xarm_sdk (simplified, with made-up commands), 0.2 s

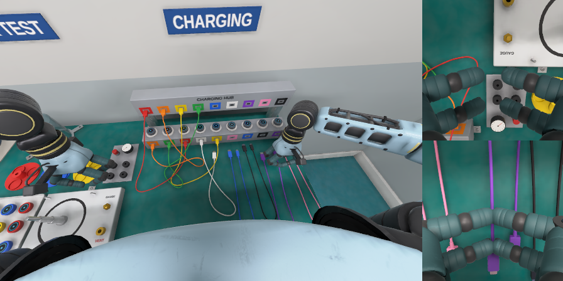R 311 -285 825, -25 1 -97, 3 100 0, 0, tips 19 -5 109, 19 5 108, -19 6 109, -19 -6 108. L 268 302 945, -20 0 -98, 0 100 0, 14, tips 19 15 109, 19 -15 109, -19 -15 109, -19 15 109. Base. Head -6 57. Camera 121 -7 1332, 54 -5 -84, -10 -100 0
right.set_servo_cartesian([311.1, -285.2, 824.5, 179.7, -14.2, 178.4])
right.set_gripper_position(0)
right.move_thumb(18.6, -5.3, 108.5)
right.move_index(18.6, 5.3, 108.5)
right.move_middle(-18.6, 5.8, 108.6)
right.move_ring(-18.6, -5.8, 108.4)
left.set_servo_cartesian([268.0, 302.3, 944.6, -179.9, -11.6, 180.0])
left.set_gripper_position(107)
left.move_thumb(18.6, 15.3, 109.2)
left.move_index(18.6, -14.9, 108.7)
left.move_middle(-18.6, -15.1, 109.1)
left.move_ring(-18.6, 15.2, 109.0)
base.move(0.0, 0.0, 0.0)
head.move(-5.7, 57.4)

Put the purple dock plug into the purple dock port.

right.set_servo_cartesian([310.5, -284.5, 827.8, 179.9, -14.5, 178.5])
right.move_thumb(18.6, 1.7, 103.5)
right.move_index(18.6, -5.7, 100.5)
right.move_middle(-18.6, -5.2, 100.6)
right.move_ring(-18.6, 3.7, 100.9)
left.set_servo_cartesian([268.2, 302.1, 944.5, -179.9, -11.6, 180.0])
left.set_gripper_position(105)
left.move_index(18.6, -15.0, 108.6)
left.move_middle(-18.6, -15.0, 109.2)
left.move_ring(-18.6, 15.1, 109.1)
